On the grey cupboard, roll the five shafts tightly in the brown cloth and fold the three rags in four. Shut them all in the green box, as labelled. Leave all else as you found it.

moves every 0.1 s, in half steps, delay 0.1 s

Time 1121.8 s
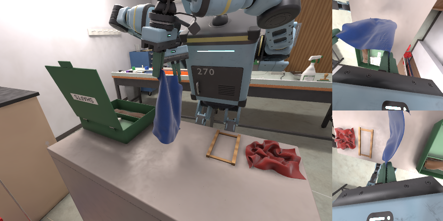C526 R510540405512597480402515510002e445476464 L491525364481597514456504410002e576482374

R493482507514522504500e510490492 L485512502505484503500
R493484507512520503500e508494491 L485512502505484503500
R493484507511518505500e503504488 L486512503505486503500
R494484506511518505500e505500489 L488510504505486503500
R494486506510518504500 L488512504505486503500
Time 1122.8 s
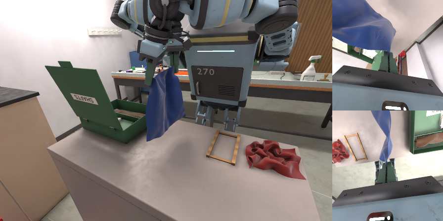C526 R507532409501600498411502545002e449472460 L484531366471594517481511402002e575486373

hold
hold
hold
hold
hold
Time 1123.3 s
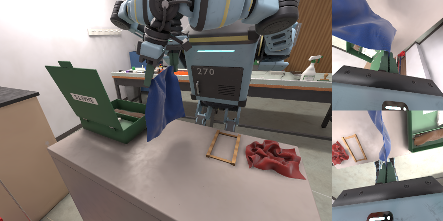C526 R506531409500600500412500547002e448473460 L483532366470594517483512402002e575486372

L501498498
hold
hold
hold
hold
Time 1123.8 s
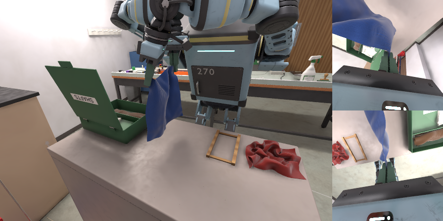C526 R506531409500600500412500547002e448473460 L483532366470594517483512402002e575486372

hold
hold
hold
hold
hold
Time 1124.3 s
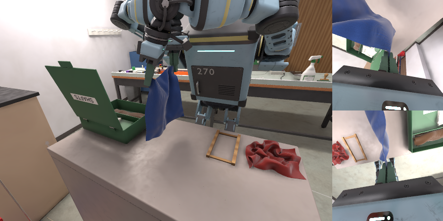C526 R506531409500600500412500547002e448473460 L483532366470594517483512402002e575486372

hold
hold
hold
hold
hold
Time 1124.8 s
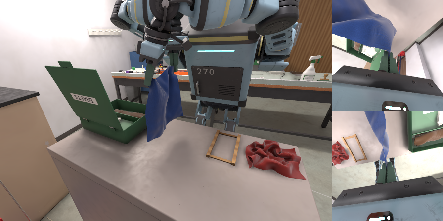C526 R506531409500600500412500547002e448473460 L483532366470594517483512402002e575486372

hold
hold
hold
hold
hold
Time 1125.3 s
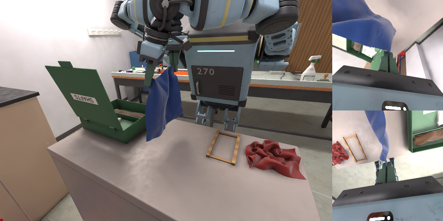C526 R506531409500600500412500547002e448473460 L483532366470594517483512402002e575486372

hold
hold
R502502501 L498500499
R502502504 L497502498
R504502505 L498502496
R504502505 L498502496
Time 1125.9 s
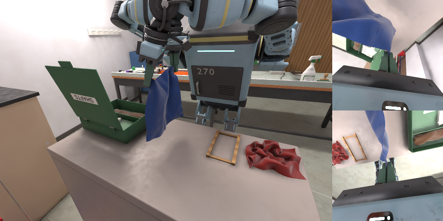C526 R507531409500600500412500547002e448473460 L483532365470594517483512402002e574486373

R504502505 L498502496
R501502506500502500500 L496504495
R501502506 L496502495499500502500
R503502507 L498502496
R504502505 L499502494
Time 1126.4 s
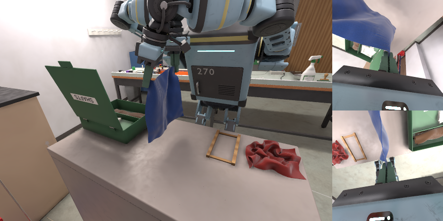C526 R508532411500600500412500548002e448473460 L482532364470594516483511402002e573487373

R504502505 L499502494
R502504504 L496502495
R504502505 L496502495
R503502507 L498502496
R503502507 L498502496
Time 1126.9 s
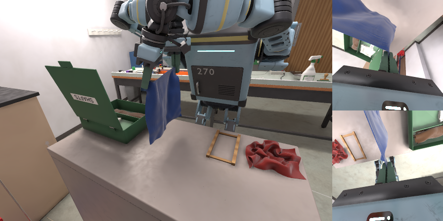C526 R508532412500600500412500548002e448473460 L482533363470594516483512402002e572488373

R501500498 L500500500
hold
hold
R499500502
hold
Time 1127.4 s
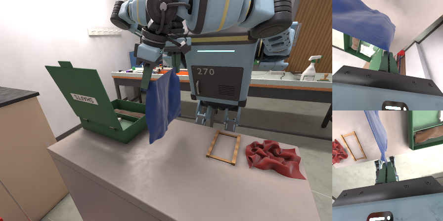C526 R509533412500600500412500548002e448473460 L482533363470594516483512402002e572488373

hold
hold
hold
hold
hold
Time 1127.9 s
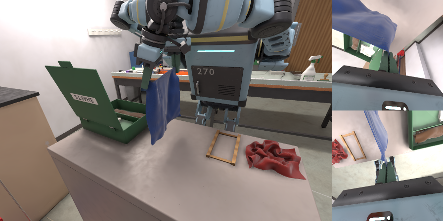C526 R508533412500600500412500548002e448473460 L482533363470594516483512402002e572488373

hold
hold
hold
hold
hold
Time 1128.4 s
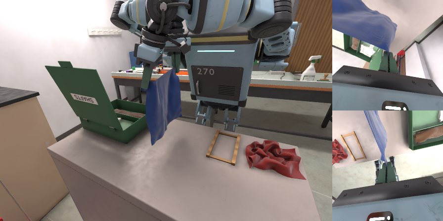C526 R508533412500600500412500548002e448473460 L482533363470594516483512402002e572488373

hold
hold
hold
hold
hold
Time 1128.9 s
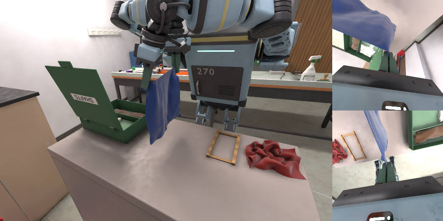C526 R508533412500600500412500548002e448473460 L482533363470594516483512402002e572488373

hold
hold
hold
hold
hold
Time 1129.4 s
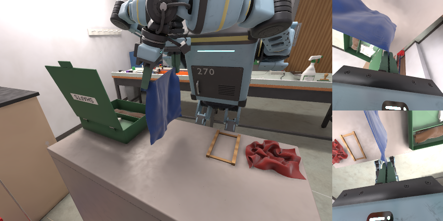C526 R508533412500600500412500548002e448473460 L482533363470594516483512402002e572488373

hold
hold
hold
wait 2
R500508500 L499508502
R497518501503500499500 L499518502
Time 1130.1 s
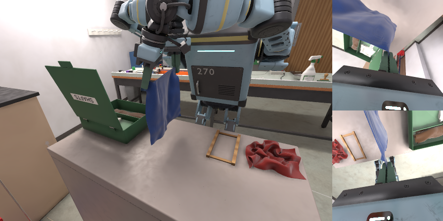C526 R508533412500600499412500548002e448473460 L481533363470594516483511402002e572488373

R496522502 L499524502
R494522501 L497522501
R496522500 L497522501
R497522501 L498520503
R499516502 L499516502
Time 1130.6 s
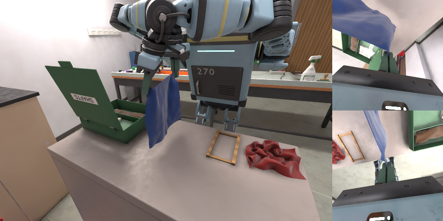C526 R507538412500600501412500548002e447476459 L481539363470594516483511402002e572491372

R500510500 L500512500
R507510497 L507510497
R510512495 L511510493
R513512494 L513512491
R514510492 L514512492
